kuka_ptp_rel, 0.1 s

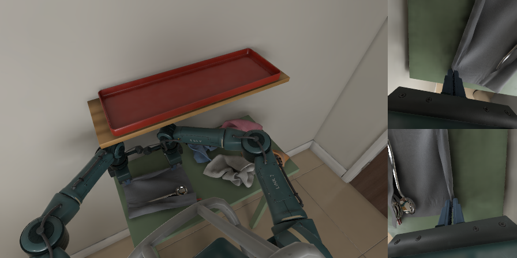R joints 98 18 -106 68 -77 81 -42, 556 -95 30, -2 0 -100, 100 1 -2, 6. L joints 96 15 -103 61 101 -84 -45, 575 95 29, -2 1 -100, -100 0 2, 2. Torso joints 250. Base. Camera 53 44 836, 60 -29 -75, -44 -90 -1

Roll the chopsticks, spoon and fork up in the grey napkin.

R: PTP_REL {A1 -0.12, A2 -0.12, A3 -0.03, A4 -0.13, A5 -0.09, A6 -0.12, A7 -0.01}
R: GRIP(29.7)
L: PTP_REL {A1 -0.12, A2 -0.01, A3 0.01, A4 -0.20, A5 0.11, A6 -0.10, A7 -0.23}
L: GRIP(30.0)
